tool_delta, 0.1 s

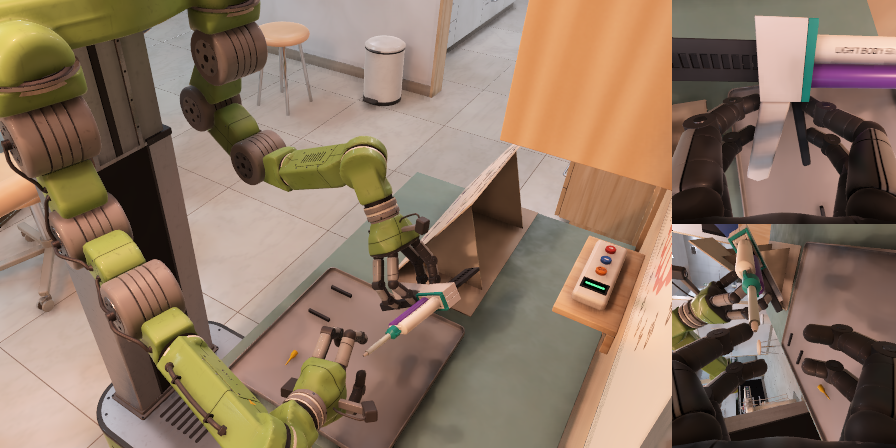R 30 708 570, 43 32 84, 2 93 -36, 43, tips 19 -35 136, 18 25 131, -18 25 131, -18 -25 131. L 143 715 711, 37 80 -48, -72 -8 -69, 34, tips 18 22 144, 18 -27 147, -18 -36 147, -18 30 145. Base. Camera 1597, 0 61 79, 100 0 0

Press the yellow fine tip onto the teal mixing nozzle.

R486503505487492487488t500508494i500495500m500495500r500505500 L500500499500500500485t500474487i499542481m499545482r499462484 B500500500
